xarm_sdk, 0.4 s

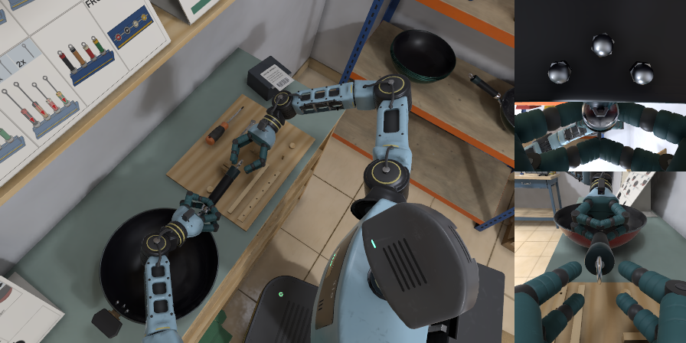R 428 -273 139, 25 92 -31, 97 -25 3, 34, tips 18 -25 131, 19 25 131, -19 24 131, -19 -24 131. L 465 -136 114, -24 -90 -37, 97 -26 0, 19, tips 19 18 108, 19 -18 107, -19 -4 107, -19 4 106. Base. Camera 275 225 1090, 9 -46 -88, -93 -36 9
right.set_servo_cartesian([428.5, -273.1, 138.8, 173.8, -71.9, 81.3])
right.set_gripper_position(257)
right.move_thumb(18.1, -25.1, 131.1)
right.move_index(18.6, 24.9, 130.6)
right.move_middle(-18.6, 24.2, 130.9)
right.move_ring(-18.6, -24.3, 130.9)
left.set_servo_cartesian([465.1, -136.1, 113.9, -179.8, 68.1, 75.0])
left.set_gripper_position(148)
left.move_thumb(18.6, 17.8, 107.6)
left.move_index(18.6, -17.9, 107.4)
left.move_middle(-18.6, -4.4, 106.5)
left.move_ring(-18.6, 4.4, 106.0)
base.move(0.0, 0.0, 0.0)

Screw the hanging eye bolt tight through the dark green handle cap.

right.set_servo_cartesian([440.1, -276.4, 143.9, 116.3, -44.6, 145.5])
right.set_gripper_position(260)
right.move_thumb(18.1, -25.0, 131.2)
right.move_index(18.6, 25.6, 130.7)
right.move_middle(-18.6, 25.0, 130.9)
right.move_ring(-18.6, -24.5, 130.8)
left.set_servo_cartesian([465.1, -135.7, 114.4, -179.8, 68.0, 75.0])
left.set_gripper_position(34)
left.move_thumb(18.6, 0.7, 94.6)
left.move_index(18.6, 7.0, 80.5)
left.move_middle(-18.6, 16.3, 83.4)
left.move_ring(-18.6, -15.6, 83.1)
